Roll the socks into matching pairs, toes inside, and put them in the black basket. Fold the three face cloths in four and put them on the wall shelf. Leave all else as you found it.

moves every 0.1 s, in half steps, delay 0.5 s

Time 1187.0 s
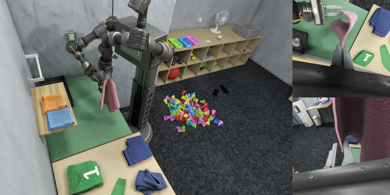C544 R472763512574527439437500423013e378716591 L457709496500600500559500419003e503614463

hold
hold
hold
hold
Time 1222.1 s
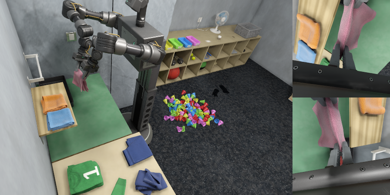C544 R401723525475589460432455442007e378641593 L417723507457589482568545558009e462628471

hold
hold
hold
hold
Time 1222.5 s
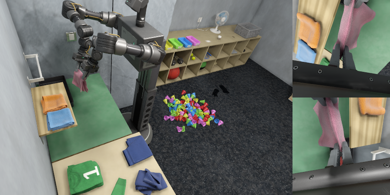C544 R401723525476589460432455442007e378641593 L417723507457589482568545558009e462628471

R493494501496502503500 L492494498496502503500
R485486500495504506500 L482486496495504506500
R471478495493508510500e504474506 L468478492491506509500
R461472493490510513500e512458503 L459472490490508513500
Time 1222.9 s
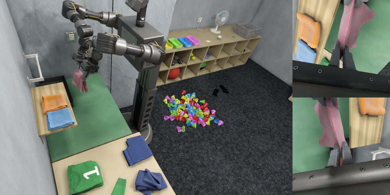C544 R401723525476589461432455442007e378641593 L417723506457589482568545558009e462628471

R453468491488510516500e508464506 L449470487486508516500
R453470491487510518500e503478508 L447470486485510517500
R451474491487510518500e499492506 L446474484487510518500
R452480489488510516500e503496499 L449478483488510516500
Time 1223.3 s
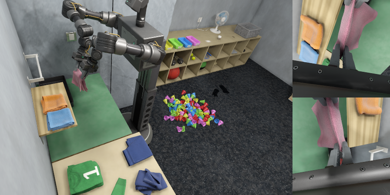C544 R399722525473587459433452444007e378640593 L414722506455587481567548556009e462628472

R452484484488510516500 L448482478490508517500
R453486483490510517500 L447484477490508517500
R451486482490510517500 L446486475490508517500
R449486481491510515500 L445488476489510515500
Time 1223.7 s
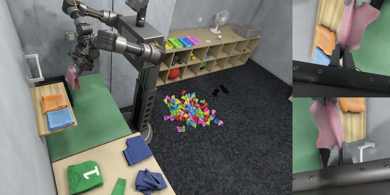C544 R390716523461580454435441452007e380634595 L404716503445580476565559548009e462626474

R449490481491508514500 L447492477491508514500e501514487
R452494480491506514500 L447492476492506512500
R452496480492504512500 L448496474492504512500
R451498477493504510500 L448500474493504510500
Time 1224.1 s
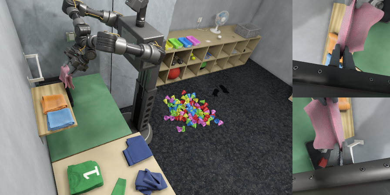C544 R382713520451573452438432460007e380634594 L395713500436573475561568541009e462628472

R448500474493502510500 L449504472496502509500
R449504472494502508500 L447504471496502509500
R446506473496500509500 L447506471496502509500e492522498
R448506474496500509500 L447506471496502509500e493518501
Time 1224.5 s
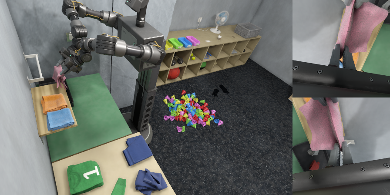C544 R371711516441564451444424468007e379636594 L383710494428564474556576532009e462631470

R450506475494500508500 L450506475496502509500
R454506476495502506500 L454508476497500507500
R457506478497502507500 L459508479497500505500
R466506482497500505500 L466508482497500505500
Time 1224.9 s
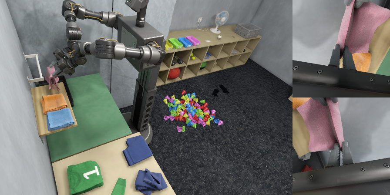C544 R360711510437559450447420471007e377641595 L372711489424559473552580529009e461636468

R475504486 L477506487
R484500492 L486502491
R495500497499500502500 L495500497
L498500499
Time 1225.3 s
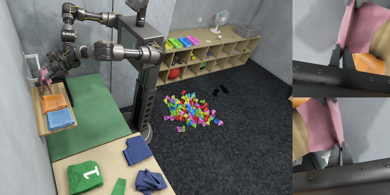C544 R350713505434555449451417474007e376646595 L362712484421554472548584527009e459640469

R502500501
R500500500499500502500
hold
hold
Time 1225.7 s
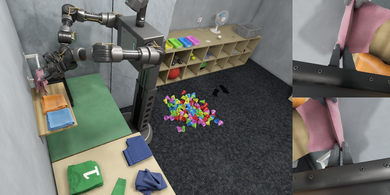C544 R345714503434554448452416474007e376648595 L357713481420553472547585526009e458643469

hold
hold
R502498501
hold
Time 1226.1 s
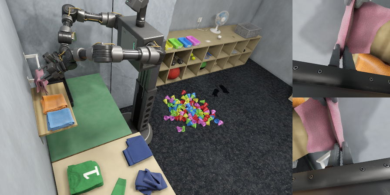C544 R346714503433553448453416474007e376649595 L357714481420553472547585526009e458643469

hold
hold
hold
hold
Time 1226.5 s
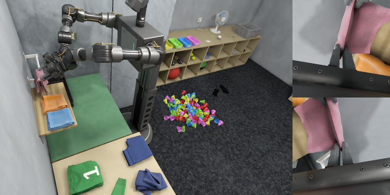C544 R346714503433553448453415474007e376649595 L357714481420553472547585526009e458643469

hold
hold
hold
hold
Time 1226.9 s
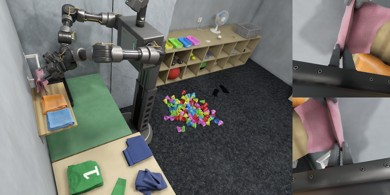C544 R346714503433553448453415474007e376649595 L357714481420553472547585526009e458643469

hold
hold
hold
hold
hold
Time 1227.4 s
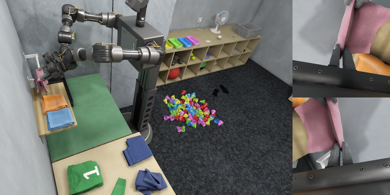C544 R346714503433553448453415474007e376649595 L357714481420553472547585526009e458643469

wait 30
R489502495 L492502494499500502500
R478506490499500502500 L481506489
R467512485498500504500 L468510483498500504500e488518512
R460514481 L461514480e486522516
R466518484 L466520484e485524517
R475520488 L475522488e488528512
R486526491 L485524491e496534500
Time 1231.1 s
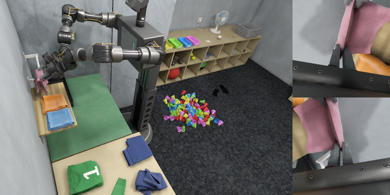C544 R345714502433553448453415474007e376649595 L357714481420553472547585526009e458644470

R490526493 L490526493e501538494
R495524496 L495524496e498534495
R498520499 L500520500
R508514506 L510514507
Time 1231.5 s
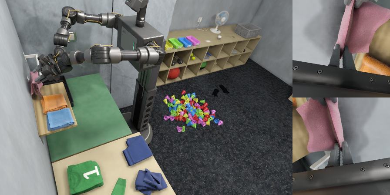C544 R338717499433552447454415475007e376652593 L349717477419552471546585525009e455648472

R518508513 L521510512
R527506517500500500500 L528506515500500500500
R532506517 L533506515
R534510516 L533510515
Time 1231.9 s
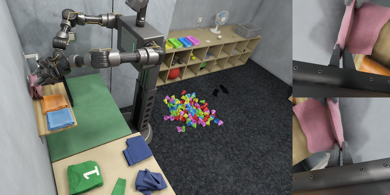C544 R336723497433552447454415475007e376655591 L347722476419552471546585525009e454655472

R532514517500500500500e498498504 L532514517
R531518519e497504505 L532518517
R531518519e496506503 L532518517
R527516517 L528516515
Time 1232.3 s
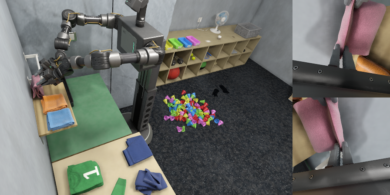C544 R339725499433552447454415475007e376657593 L351724478419552472546585525009e455656470

R519510511 L521510512
R511506505 L513506506e498494504
R504502502 L504502502500500500500e500492504
Le499498502
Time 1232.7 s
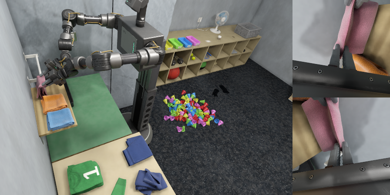C544 R346728503433552447453415475007e375657594 L358728482419552472546585526009e457656468

L500500500
hold
hold
hold
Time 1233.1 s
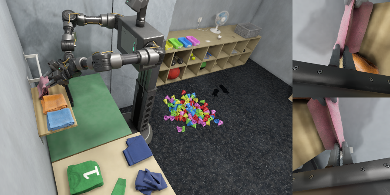C544 R349730505433552447453415475007e375659595 L361730484419552472546585526009e457656467

hold
hold
hold
hold
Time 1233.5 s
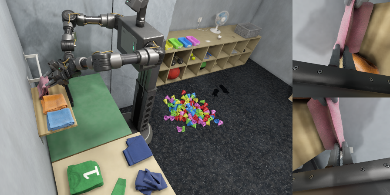C544 R349730505433553447453415474007e375659595 L361730484420552472546585526009e457656467

R505502503 L505502503
R513506506 L513506506
R521512512 L522512510
R526516514 L526516514
R530520516 L530520516
R532524517 L532524517
R530524516 L530526516e500512500
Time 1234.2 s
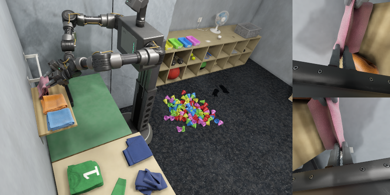C544 R350730505433553447453415474007e375659595 L362730484419552472546585526009e457656467

R526524514 L527524513e497510501
R525526514 L525524514
R523526513499500502500e503516495 L523526513
R519526511e501514494 L519526511499500502500
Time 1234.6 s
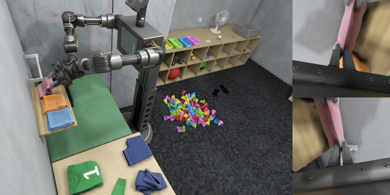C544 R355734508433552447453415475007e375661595 L367733487419552472546585526009e458658466

R517526510498500504500e503516495 L518528508
R514526509e505514494 L516526508496500503500
R512524508 L513524506
R508522506498500504500 L508522506498500504500
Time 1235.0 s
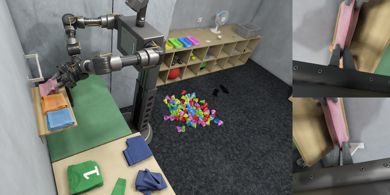C544 R360739511433552447454415475007e375665595 L372739490419552472546585526009e458660466

R506520505 L507520503
R505516503 L505516503
R505512503 L504512502499500502500
R504506502
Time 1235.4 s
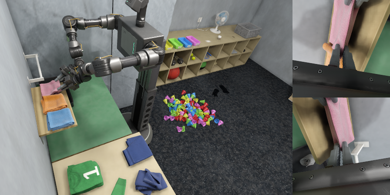C544 R364744513433551447455414475007e375668594 L376744491419551471545586525009e457664466

L502502501
R500500500
hold
hold
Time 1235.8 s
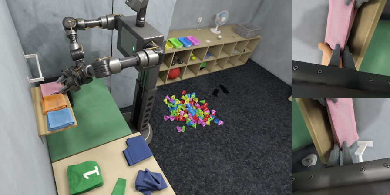C544 R365748514432550446456414476007e376670593 L377748492418550471544586525009e457667467

R500500500
hold
L499500497
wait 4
R500500500499502502500
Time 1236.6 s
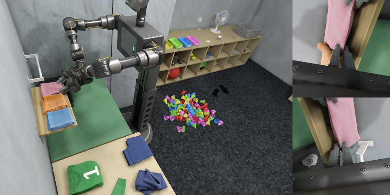C544 R365748514432550446456414476007e376670592 L377748492418550471544587524009e457667467

hold
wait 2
R498498499500500500510 L500498500500500500506
R496496498500500500514 L498496499500500500513
R496492498 L496492498
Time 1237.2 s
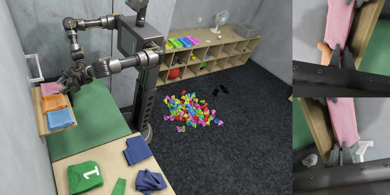C544 R365748514432550447456414476007e376671592 L377748492418549471544587524009e457667467

R496490498500500500516 L495492497500500500508
R496490498 L496490498
R496492498 L496492498
hold
L500498500
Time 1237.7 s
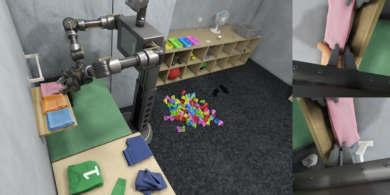C544 R365748514432550447456414476012e376671593 L377748492418550471544586524020e457667467

R504498502 L505498503
R509498504 L510496507
R517498510 L515496509
R523498513 L521498512e500500500
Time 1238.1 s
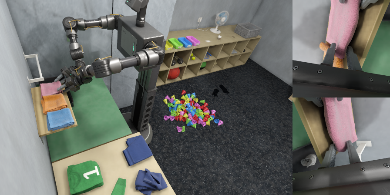C544 R364746513432550447456414476028e375670593 L376746492418550471544586524028e457666467

R525498514e498516504 L524498511
R523496513e500518504 L523496513
R522488510502500496500e500528513 L521488512502500496500
R520482509505500494500e500542518 L522484510503500493500
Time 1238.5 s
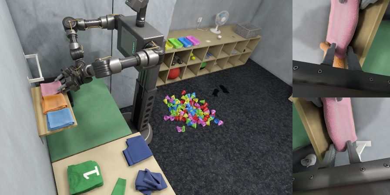C544 R365746514432550447456414476028e375671594 L377746492418550471544586525028e457666466

R520474509508500488500 L520474509505500489500
R517470510509500486500e502516496 L519470511507500485500
R514472509506500487500e501484487 L514470509507498485500
R510478507505500489500e500468485 L511478505505498489500
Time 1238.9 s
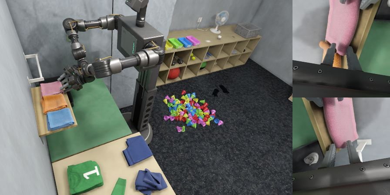C544 R369745516432550447456414476028e375674595 L381745494418550471544587524028e458666466

R505488503e501476489 L505488503503500495500
R502496501
hold
hold
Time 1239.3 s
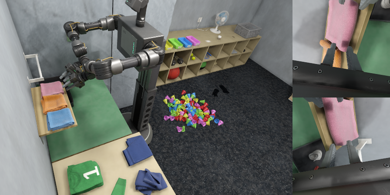C544 R373742518435556448451417473028e375680597 L384742496421555473549583527028e459665463

hold
R506500507504500497514 L511500501502500496514
R512500517505500494527e501478494 L522500501504500491528
R522500528508500488500e499458493 L537502502509500486500
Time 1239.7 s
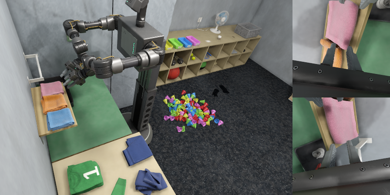C544 R375738519439561450446421470028e375676595 L386738497425560475554579529028e460663463

R531502539510500483535e495446497 L549502503510500483533
R536502550514500475500e494436508 L563504503513500477500
R540504556514500474520e494428513 L569502503514500474518
R543502560515500472500e496424518 L571502504515500472500
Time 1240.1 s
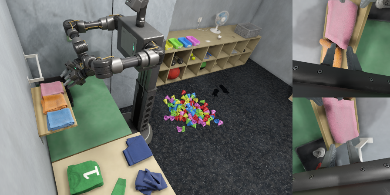C544 R375738520439562451445422469028e375676595 L387738497426562475555578530029e460663463

R544502558515500472514e498430519 L570500506514500471514
R541504554514500474500e500442520 L568506505513500473500
R537502548514500475514e501446521 L560502504513500477514
R528500535510500483500 L543502502510500483500
